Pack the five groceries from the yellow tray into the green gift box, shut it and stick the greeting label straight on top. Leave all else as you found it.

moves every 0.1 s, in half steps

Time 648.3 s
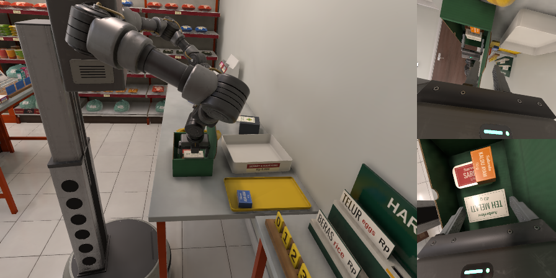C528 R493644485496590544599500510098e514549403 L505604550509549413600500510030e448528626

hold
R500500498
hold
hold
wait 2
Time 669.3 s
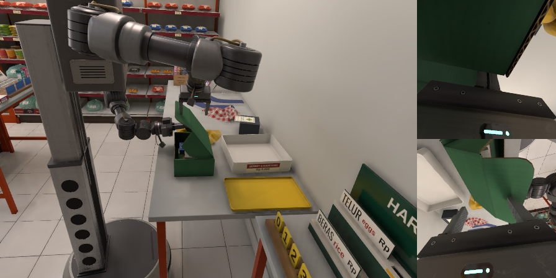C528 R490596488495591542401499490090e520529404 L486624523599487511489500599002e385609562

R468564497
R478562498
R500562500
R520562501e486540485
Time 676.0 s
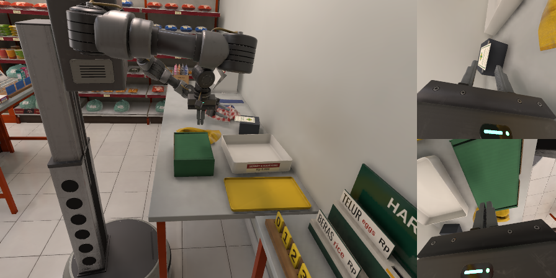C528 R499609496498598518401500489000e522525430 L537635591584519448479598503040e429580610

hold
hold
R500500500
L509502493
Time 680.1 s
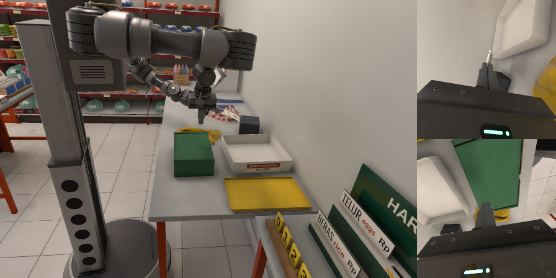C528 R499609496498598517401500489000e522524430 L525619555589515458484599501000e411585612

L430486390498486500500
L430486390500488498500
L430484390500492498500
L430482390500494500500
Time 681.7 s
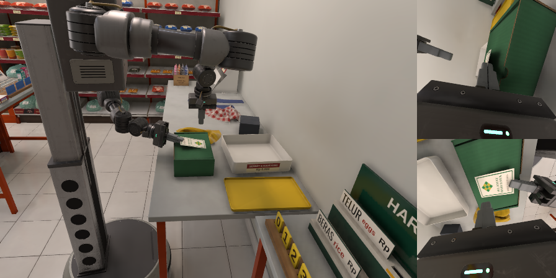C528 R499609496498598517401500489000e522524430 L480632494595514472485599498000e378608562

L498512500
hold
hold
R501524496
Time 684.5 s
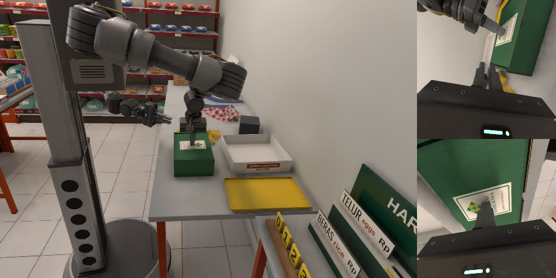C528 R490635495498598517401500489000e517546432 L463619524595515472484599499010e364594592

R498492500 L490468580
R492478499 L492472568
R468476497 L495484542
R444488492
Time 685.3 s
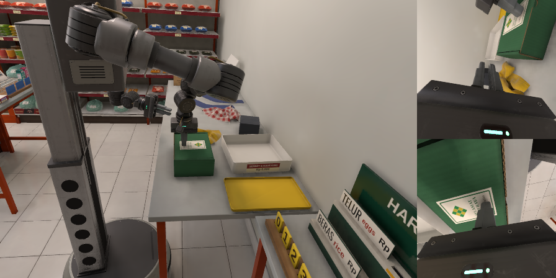C528 R481636494498598517401500489000e516548435 L462614535595514472485599498010e362586604

hold
hold
hold
R501474496500500500540 L500500500500500500530
R504438489
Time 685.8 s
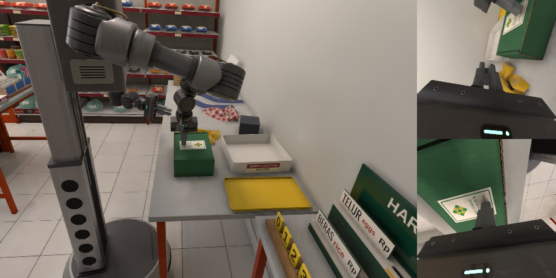C528 R481633494498598517401500489004e517547435 L462615536595514472485599498011e362586604

R511404473
R516388454e529400460
R522390433e526378444
R526402421e519382422
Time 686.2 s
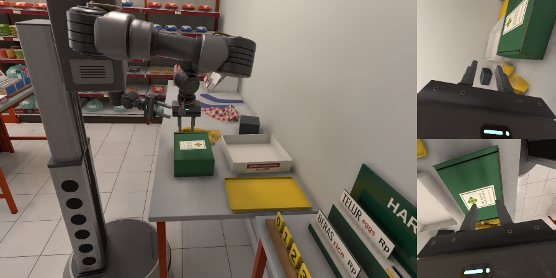C528 R485612484499598518401501489040e522528429 L462614536595514472485599498040e362586604

R526422421e507410410 Le500500500
R524442431e500440417
R513468458
R505488485
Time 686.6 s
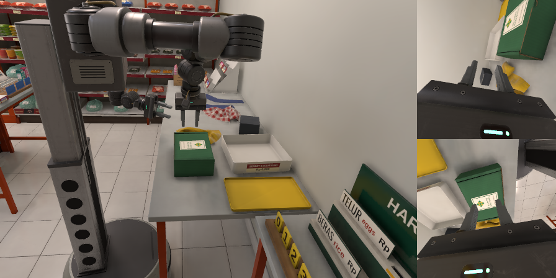C528 R489601472499598518401500490040e522515413 L462614535595514472485599499040e362585604

hold
hold
hold
hold
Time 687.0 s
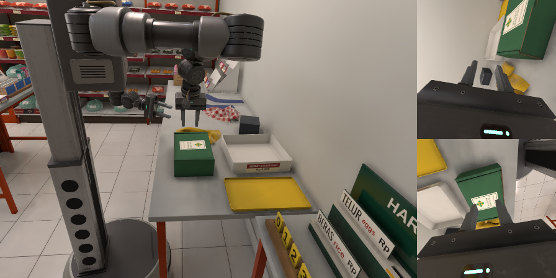C528 R489602473498598517401500489040e522515413 L462615536595514472485599498040e362585604

hold
hold
hold
hold
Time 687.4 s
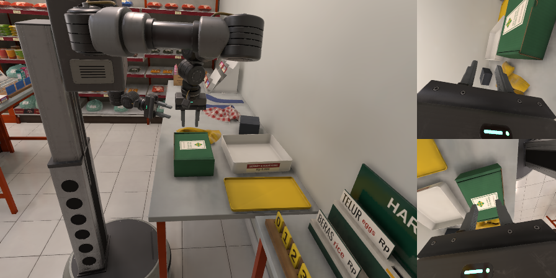C528 R489602473498598517401500489040e522515413 L462615536595514472485599498040e362585604

hold
hold
hold
hold
hold
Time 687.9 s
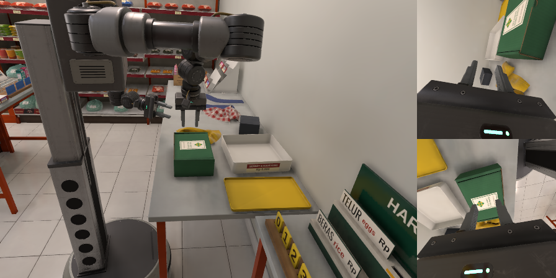C528 R489602473498598517401500489040e522515413 L462614535595514472485599498040e362585604

hold
hold
hold
hold
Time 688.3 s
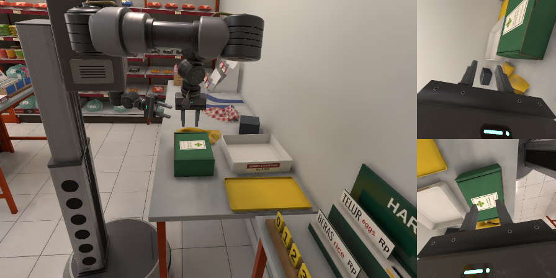C528 R489602473498598517401500489040e522515413 L462615536595514472485599498040e362585604

done
